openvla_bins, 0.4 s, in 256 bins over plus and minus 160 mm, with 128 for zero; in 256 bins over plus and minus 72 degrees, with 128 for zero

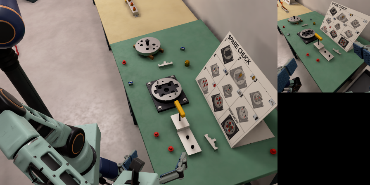R 58 177 747, 40 -34 85, 90 -5 -44, 138. Base. Camera 1015, -12 -66 -75

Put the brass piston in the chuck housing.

140 124 133 128 127 128 235 128 128 128
